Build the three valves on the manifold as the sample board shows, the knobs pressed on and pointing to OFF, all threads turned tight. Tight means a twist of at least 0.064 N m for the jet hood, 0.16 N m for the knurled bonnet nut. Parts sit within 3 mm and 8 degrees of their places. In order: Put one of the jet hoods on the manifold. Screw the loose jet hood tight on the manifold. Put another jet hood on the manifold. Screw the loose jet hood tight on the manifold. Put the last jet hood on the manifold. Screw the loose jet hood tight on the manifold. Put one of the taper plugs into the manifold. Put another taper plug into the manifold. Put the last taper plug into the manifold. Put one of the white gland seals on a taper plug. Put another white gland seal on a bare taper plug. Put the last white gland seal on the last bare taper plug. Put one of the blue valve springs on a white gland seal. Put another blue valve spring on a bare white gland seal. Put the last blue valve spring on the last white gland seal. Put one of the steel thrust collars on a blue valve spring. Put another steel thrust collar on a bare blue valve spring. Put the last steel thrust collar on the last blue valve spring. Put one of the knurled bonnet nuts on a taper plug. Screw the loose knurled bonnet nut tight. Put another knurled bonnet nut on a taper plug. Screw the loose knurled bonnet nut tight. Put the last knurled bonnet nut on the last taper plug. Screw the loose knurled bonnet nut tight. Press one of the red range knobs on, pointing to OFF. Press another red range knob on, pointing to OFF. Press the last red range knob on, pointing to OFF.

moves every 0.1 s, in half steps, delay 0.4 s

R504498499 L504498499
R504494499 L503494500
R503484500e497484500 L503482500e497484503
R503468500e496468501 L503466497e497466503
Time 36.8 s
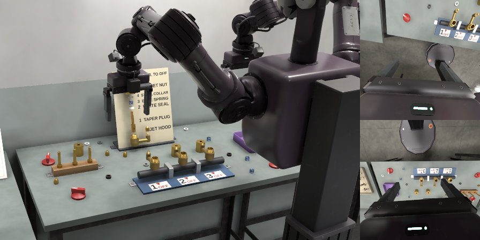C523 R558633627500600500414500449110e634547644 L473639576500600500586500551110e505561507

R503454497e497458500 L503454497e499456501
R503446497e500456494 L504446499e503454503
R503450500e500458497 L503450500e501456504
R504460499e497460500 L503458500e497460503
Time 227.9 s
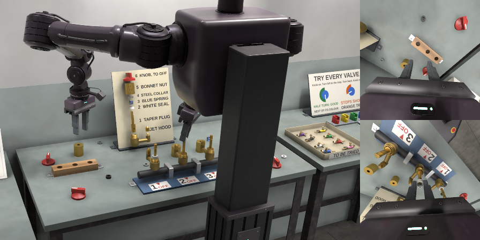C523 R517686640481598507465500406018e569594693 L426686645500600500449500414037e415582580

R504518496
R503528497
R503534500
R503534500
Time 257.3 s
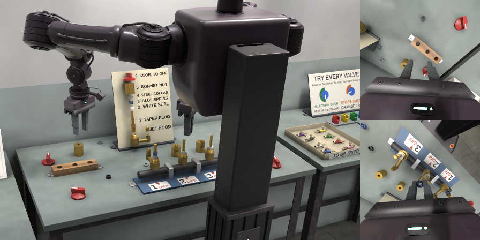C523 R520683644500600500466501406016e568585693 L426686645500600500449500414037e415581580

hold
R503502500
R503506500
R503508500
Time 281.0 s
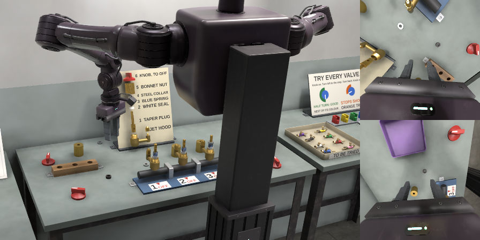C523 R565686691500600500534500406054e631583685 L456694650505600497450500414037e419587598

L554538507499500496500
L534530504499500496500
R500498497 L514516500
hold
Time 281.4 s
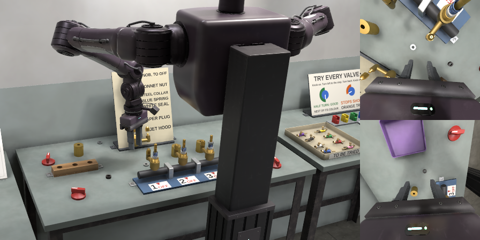C523 R566686691500600500534500406054e631583685 L478705654508600495449500414037e429597615

hold
hold
L497516497
L496532496
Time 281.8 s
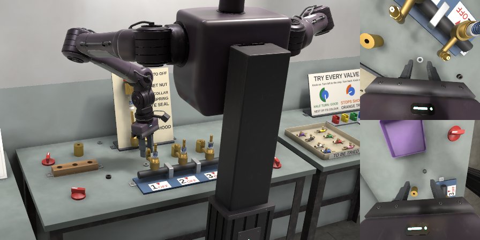C523 R566686691500600500534500406054e631583685 L485711655510599494450500414037e432601618

L499540496
L500538497
L500528497
L500518497
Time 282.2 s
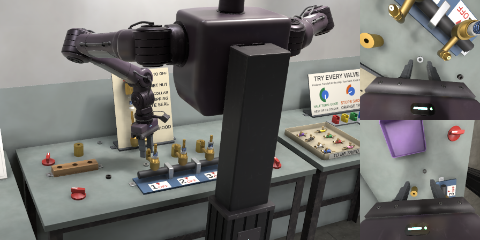C523 R566686691500600500534500406054e631583685 L485712655510599494450500414037e432601618

L499510499
hold
hold
L500498497500500500479
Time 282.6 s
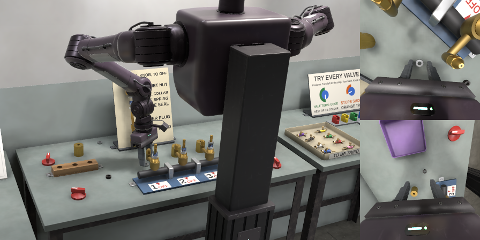C523 R566686691500600500534500406054e631583685 L484721655510599494450500414037e434606619

hold
hold
hold
hold
hold
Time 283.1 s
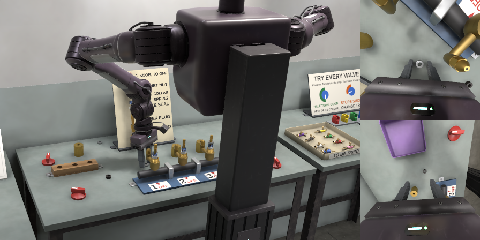C523 R566686691500600500534500406054e631583685 L484721655510599494450500414037e434607619

hold
L500498497500500500495
hold
L499500499
hold
L500496497
L502480496e496486501
L502458496e491472503
L510436493
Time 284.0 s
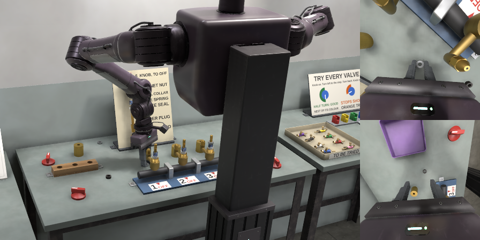C523 R566686691500600500534500406054e631583685 L484721655510599494450500414020e434607619

L520422489
L530416482
L540416479
L553422475
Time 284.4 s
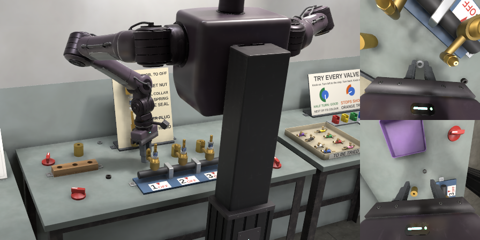C523 R566686691500600500534500406054e631583685 L485715655510599494450500414020e433604619

L560430471
L569438468e525476532
L575446465
L573460464
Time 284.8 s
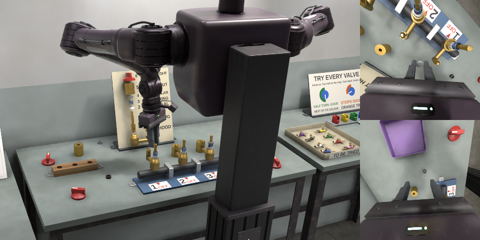C523 R566686691500600500534500406054e631583685 L493697651510599494450500414020e430596618

L566474465
L549492473
L530506482
L514508492
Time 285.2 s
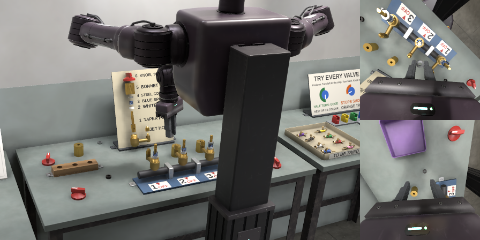C523 R566686691500600500534500406054e631583685 L508684644510599494450500414020e435591624

hold
hold
hold
L500502497
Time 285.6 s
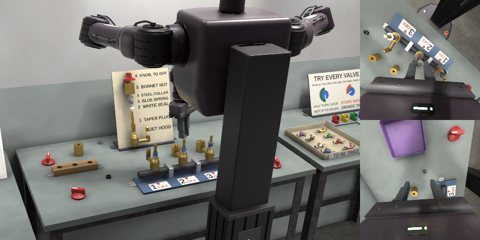C523 R566686691500600500534500406054e631583685 L518683640510599494449500414020e442593630

L500504497
L500506497
L497508497
L497508497
L499508499
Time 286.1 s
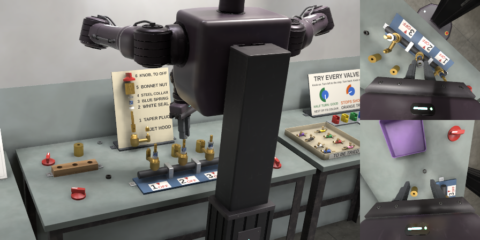C523 R566686691500600500534500406054e631583685 L518684640510599494450500414020e442593631

L500504497
hold
hold
hold
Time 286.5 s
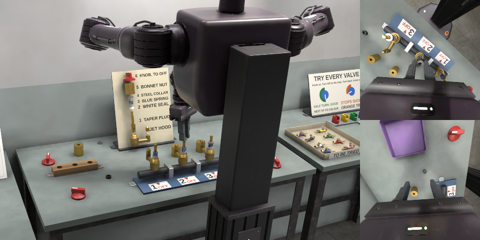C523 R566686691500600500534500406054e631583685 L518685640510599494450500414020e442594630

L499506496
L500516494
L500522497
L500524497
L499520499
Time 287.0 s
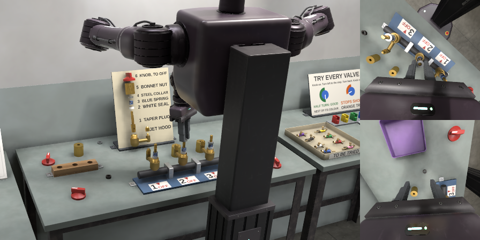C523 R566686691500600500534500406054e631583685 L518686640510599494450500414020e443595631

L499516499500500500513
hold
hold
L499498499
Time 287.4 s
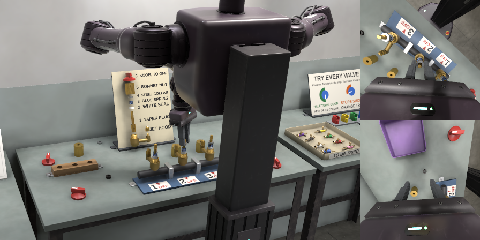C523 R566686691500600500534500406054e631583685 L518691640510599494449500414020e443598630

hold
hold
hold
L489490505500486497504
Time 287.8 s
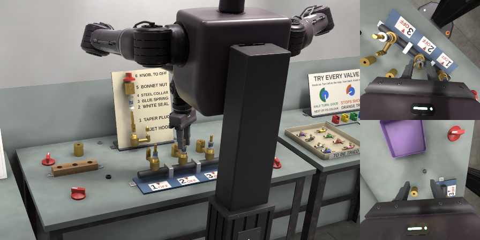C523 R566686691500600500534500406054e631583685 L518693640510599493449500414033e444599630

L476482512499472496500
L454484521497466494500
L437490529499466493500
L424496533499466493500e446482443
L418502533499466493500e452488441
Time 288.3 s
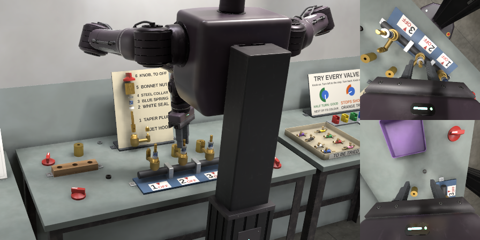C523 R566686691500600500534500406054e631583685 L516691642513599494459500409033e440598628

L414504531499466493500e458496438
L414508529500466494500e462496439
L414510529500466494500
L414510529500466494500
